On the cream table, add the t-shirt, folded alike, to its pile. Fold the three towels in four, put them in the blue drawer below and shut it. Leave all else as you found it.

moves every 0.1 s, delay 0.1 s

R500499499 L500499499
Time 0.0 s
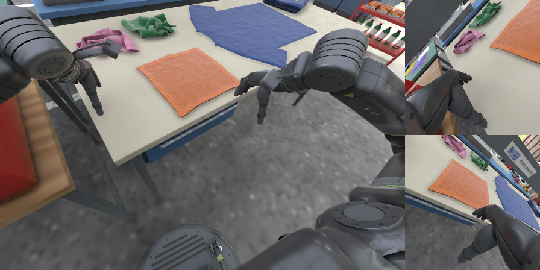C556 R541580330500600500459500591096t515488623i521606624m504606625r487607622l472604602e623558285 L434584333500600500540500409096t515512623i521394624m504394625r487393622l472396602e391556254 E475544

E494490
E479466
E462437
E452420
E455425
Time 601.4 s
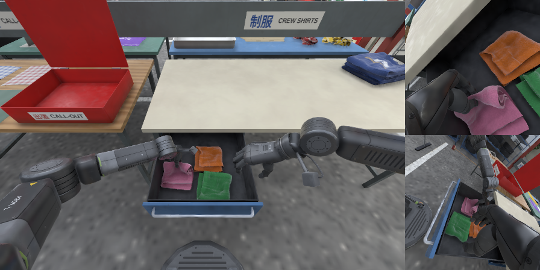C549 R538616310499600500404499527053t515513624i521581625m504581625r488582622l473584609e628555266 L470667352499598482495482402004t511468625i522450626m503449627r487450623l473451609e407592293 E500545

L501514514504498500500
L501514513504498500500
L500513513504498500500
L499510510504498500500e509503502
L500507507503498499500
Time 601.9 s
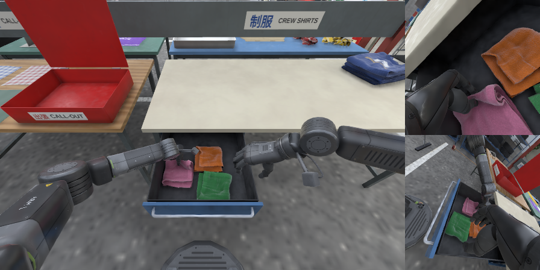C549 R538616310499600500404499527053t515513624i521581625m504581625r488582622l473584609e628555266 L471676360499599488499488401004t510468625i522450626m503448627r487450623l473451609e414596293 E500545

L500503504
hold
L499500499501500500500
L499500499
hold
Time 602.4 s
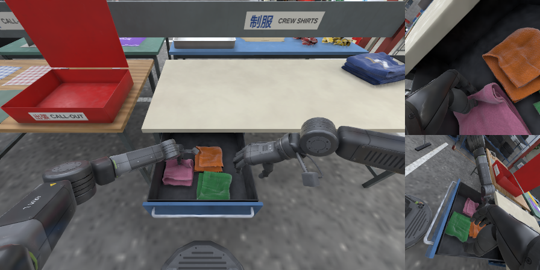C549 R538616311499600500404499527053t515513624i521581625m504581625r488582622l473584609e628556266 L471677362500599490499490401004t510468625i522450626m503448627r487450623l473451609e415596294 E500545

hold
L500499500t510455477i497522489m502514492r500500499l499497500
L500499501t507478492i499502498m501496498r500492500l497488502
L500499502501500500500t505507499i500478501m500480499r499476500l498475502
L499498503t504520500i500472500m499471500r500474499l500474500
L499498503501500500500t504525500i499475498m499477497r501479498
L500498503502500500500t502522499i499485498m500487498l501488498
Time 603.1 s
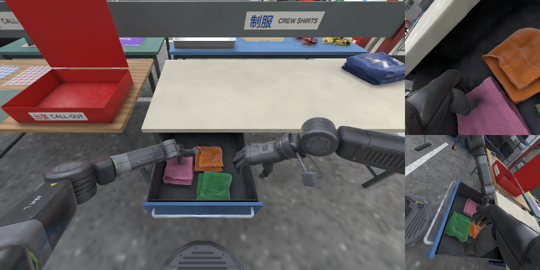C549 R538616310499600500404499527053t515513624i521581625m504581625r488582622l473584609e628556266 L471676363500600490499490400037t515478624i522427627m504425627r487426623l471425611e415596294 E500545

L500498502t500507499i500495499m500498498r501495499l501493499
L499498502t500499500m500501500r500498500
L499497503501500500500t499496501
L500497503
L500498502501500500500i500501500
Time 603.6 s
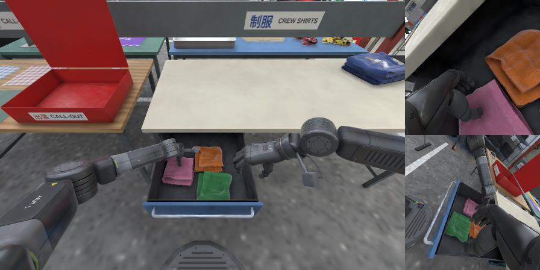C549 R538616310499600500404499527053t515513624i521581625m504581625r488582622l473584609e628555266 L471676364499600492499492400054t515488624i521418625m504419625r488419622l472417609e416596294 E500545

L499498502501500500500
L499498502502500500500
L499498503
hold
L500498501
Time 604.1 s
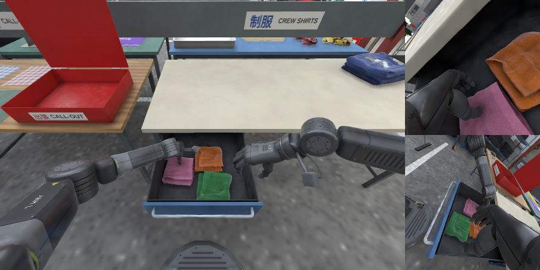C549 R538616310499600500404499527053t515513624i521581625m504581625r488582622l473584609e628555266 L471675366499600494499494400053t515487625i521419625m504419625r488419622l472417609e416596294 E500545

hold
hold
L499499500
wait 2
L499496500501500500500
L499493500502500500500
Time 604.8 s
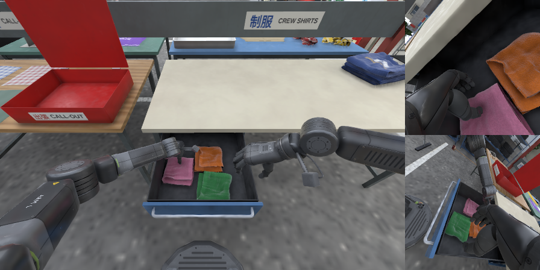C549 R538616310499600500404499527053t515513624i521581625m504581625r488582622l473584609e628555266 L471675367499600494499494400053t515487625i521419625m504419625r488419622l472417609e416596294 E500545

L499489500504500499500
L500486500504500499500
L499485499503500500500
L499485499503500500500
L499486497
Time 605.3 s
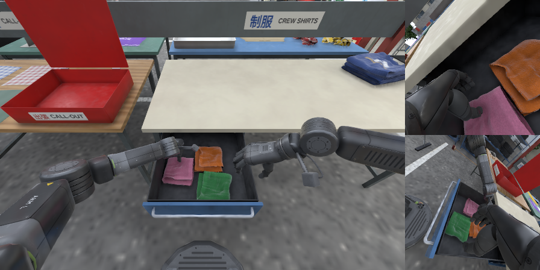C549 R538616310499600500404499527053t515513624i521581625m504581625r488582622l473584609e628555266 L471669367500600500499500400053t515487625i521419625m504419625r488419622l472417609e413595294 E500545

L500486494501500500500
L500486493501500500500
L499487492502500500500e491494500
L500489492
L499492493
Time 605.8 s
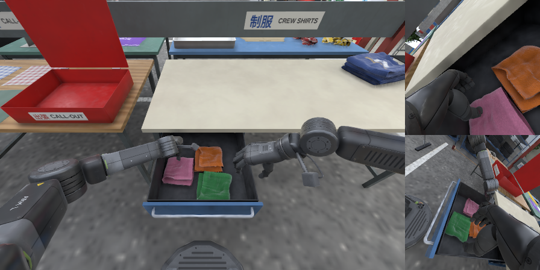C549 R538616310499600500404499527053t515513624i521581625m504581625r488582622l473584609e628555266 L471663364500600503499503400053t515487625i521419625m504419625r488419622l472417609e408592293 E500545

L500496495
hold
hold
hold
L499490497501500500500t500495500i500505500m500505500r500505500l500504500
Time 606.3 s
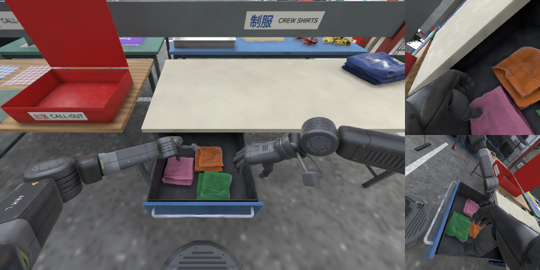C549 R538616310499600500404499527053t515513624i521581625m504581625r488582622l473584609e628555266 L471661363500600503499503400053t515487625i521419625m504419625r488419622l472417609e408592293 E500545

L499479493502500500500
L499468488503500500500i500505500r500505500l500504500
L500463483504500500500t500496499i500504500m500504500r500505500l500504500
L500465480504500500500t500496500i500504501m500504501r500505500l500504500
L500472477504501500500t500496500i500504500m500504500r500505500l500504500e485491494
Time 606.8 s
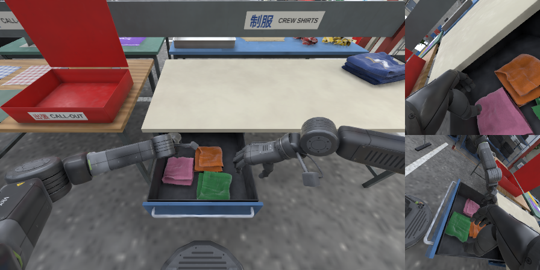C549 R538615310499600500404499527053t515513624i521581625m504581625r488582622l473584609e628555266 L471647357500600509499509400039t515481624i521426625m504426625r488427622l472423609e401588291 E500545

L499479472508503499500t500497500i500505500m500505500r500505500l500504500e482495489
L499484468512505499500t500496500i500506500m500505500r500505500l500504500
L499489462513507499500t500496500m500505500r500505500l500504500
L499490459513507499500t500496500i500505500m500505500r500505500l500505500
L499492457513507498500t500496500i500506500m500505500r500505500l500505500
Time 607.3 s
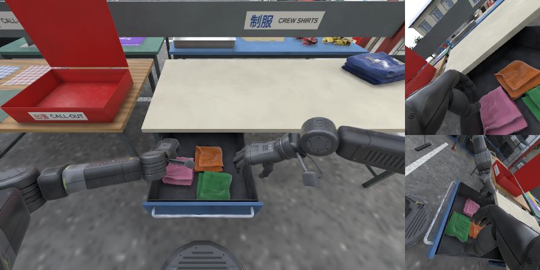C549 R538616310499600500404499527053t515513624i521581625m504581625r488582622l473584609e628555266 L471639343502597526492526404028t515476624i521433626m504433625r488434622l472428609e393588284 E500545

L500494455514507498500t500496500i500506500m500505500r500505500l500505500e482507474
L500496456514507498500t500496500i500506500m500505500r500505500l500506500e484507474
L500499457513507498500t500496500i500506500m500505500r500505500l500506500e486508473
L499501458511507498500t500496500i500506500m500505500r500505500l500506500e487507473
L499502458509507498500t500495500i500506500m500505500r500505500l500506500
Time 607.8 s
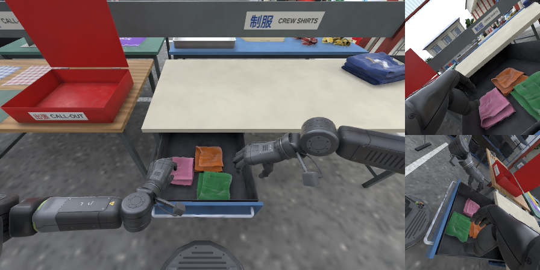C549 R538616311499600500404499527053t515513624i521581625m504581625r488582622l473584609e628555267 L471636319511587549481550416012t516469624i521443626m504441625r488442622l472438610e382593268 E500545

L499503458509507498500t499495500i500507500m500505500r500505500l500506500
L499504459509507497500t499495500m500505500r500505500l500506500
L499505459509507497500t500495500m500505500r500504500l500505500e491503476
L499506459509507497500t500495500e493502479
L500507461508506498500t500495500
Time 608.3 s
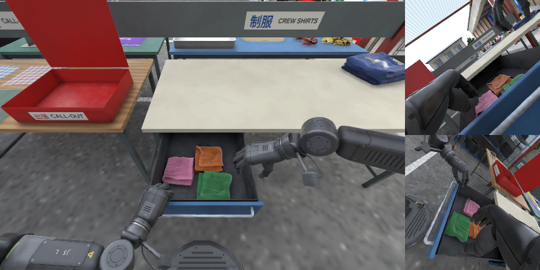C549 R538615311499600500404499527053t515513624i521581625m504581625r488582622l473584609e628555267 L471638298522577560474564427000t515462625i521449626m504449626r488449622l472446610e377595255 E500545

L500509460508505498500t500495500
L500513460507503498500t501489496i499506497m500503498
L499519461505501498500t503479491i498512495m501506497
L500524473504500498500t503475487i498515493m501507496e509515491
L500529486t503480491i499513495m500505498e511515498
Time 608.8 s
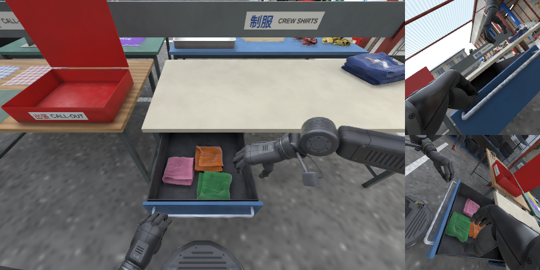C549 R538615311500600500404499527053t515513624i521581625m504581625r488582622l473584609e628555267 L470645280527570566473572435000t514456623i520449626m504451624r488449622l472447610e378599247 E500545

L500528497501500499500t502490496i501508497m500503499
L500523501t501500499i502503499m499500500
L500512502500500500500t501501499
L499504501t500500499i500502499
hold
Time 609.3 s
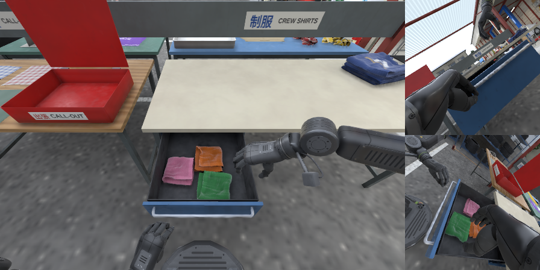C549 R538615311500600500404499527053t515513624i521581625m504581625r488582622l473584609e628555267 L471656278528568568474573437000t514459623i522449625m503451625r488449622l472447610e382605246 E500545

hold
hold
Lm501500500
L500500501
L500500502t501498500
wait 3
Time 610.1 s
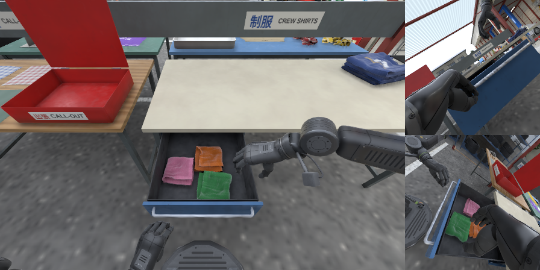C549 R538615311500600500404499527053t515513624i521581625m504581625r488582622l473584609e628555267 L470656279528568568474573437000t515459623i522449625m504450625r488449622l472447610e382605246 E500545

L501500506
L501500511501499500500
L501499518502497500500
L501499522502497499500
L501500525502496499500
L501501528502496499500e507503512
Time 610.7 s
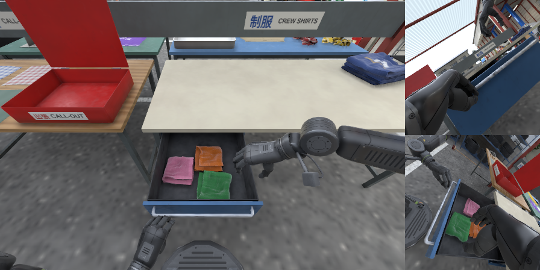C549 R538615311500600500404499527053t515513624i521581625m504581625r488582622l473584609e628555267 L471656286526566570477575438000t515459623i522449625m504451624r488453620l473447609e384606249 E500545

L501501529502496499500t500497499i499503499
L502501529503496499500
L502501528503496499500
L502501528503496499500
L502500528503496499500
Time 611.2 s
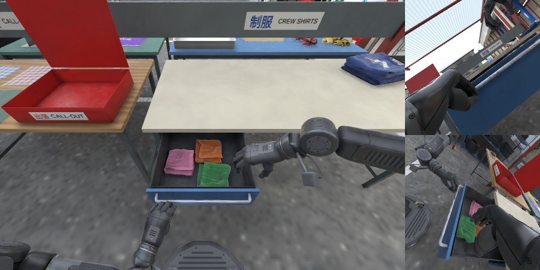C549 R538616311500600500404499527053t515513624i521581625m504581625r488582622l473584609e628556267 L472656298522563575482578440000t515459623i521449625m504452624r488452620l473447610e387608253 E500545

L502500528503496499500
L503500528503497499500
L503501528502497500500e510503513
L503500528502497500500e510503514
L503500528502497500500e510503512
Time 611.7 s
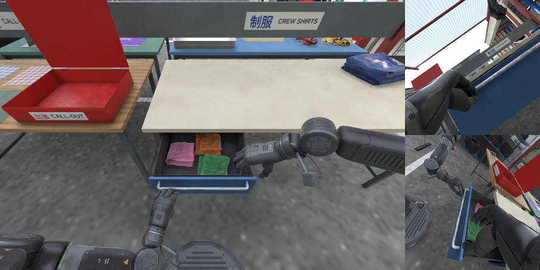C549 R538615311500600500404499527053t515513624i521581625m504581625r488582622l473584609e628556267 L473656312517558579487581443000t514459623i521449625m504452624r488451621l473447610e393611258 E500545

L503500528502497499500e510504511
L503500528502497500500e511503511
L503500528503497500500
L503500528503497500500
L503500528502497499500
